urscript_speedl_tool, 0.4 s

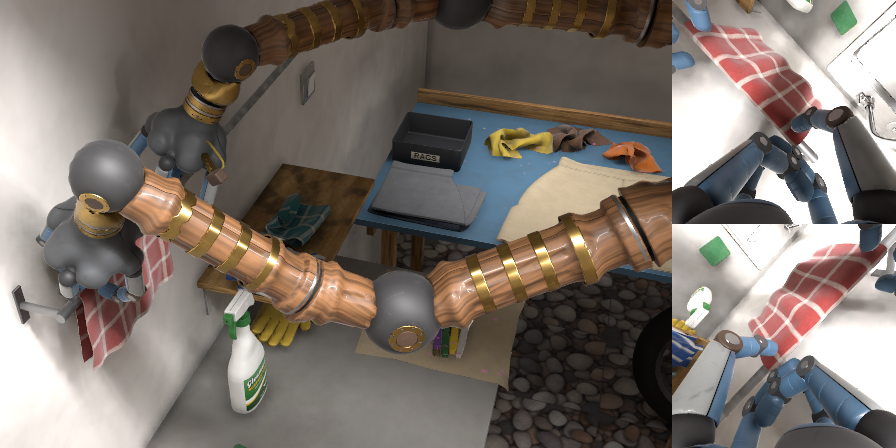R -296 745 1073, -49 86 -8, -84 -46 28, 38, tips 0 -26 174, -26 0 109, 0 32 179, 16 0 141. L -356 746 896, -33 86 39, 84 45 -29, 39, tips 0 27 171, -27 0 110, 0 -32 179, 14 0 140. Base. Camera 2206, -1 59 81, 100 1 0

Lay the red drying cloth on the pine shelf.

speedl(in_tool([-0.007, -0.001, 0.024, 0.00, 0.00, 0.00]), a=5) # right
rq_move(205) # right
set_thumb([0.000, 0.000, 0.000]) # right
set_index([0.000, 0.000, 0.000]) # right
set_middle([0.000, 0.000, 0.000]) # right
set_ring([0.000, 0.000, 0.000]) # right
speedl(in_tool([-0.009, 0.001, 0.025, 0.00, 0.00, 0.00]), a=5) # left
rq_move(204) # left
set_thumb([0.000, -0.005, -0.005]) # left
set_index([0.000, 0.000, 0.000]) # left
set_middle([0.000, 0.000, 0.000]) # left
set_ring([0.000, 0.000, 0.000]) # left
set_base([0.000, 0.000, 0.000])
